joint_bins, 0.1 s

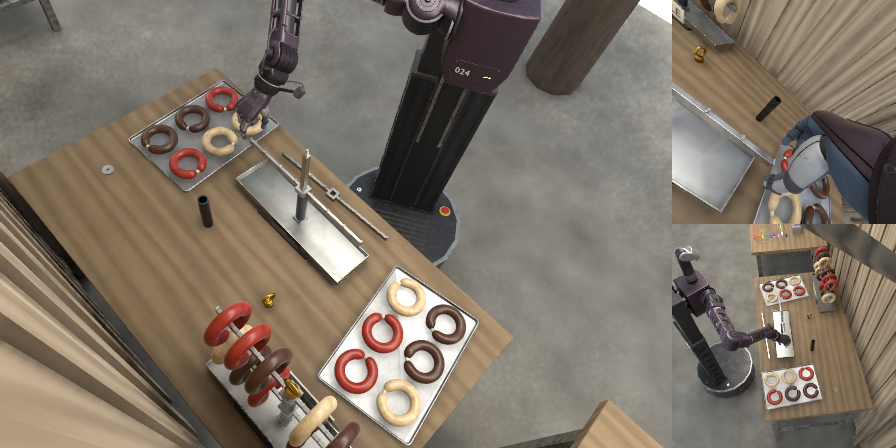R joints 57 109 -90 117 42 -36 74, 317 -503 199, 1 0 -100, 83 -56 0, 30, tips 13 10 105, 12 69 105, 5 36 62, -8 34 56, -18 33 50. Torso joints 709. Base. Camera 1097 -230 1158, -51 -1 -86, -22 97 12

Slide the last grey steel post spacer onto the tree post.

130 122 133 115 139 129 132 97 128 128 128 128 128 128 128 128 128 128 128 128 128 128 128 128 128 128 128
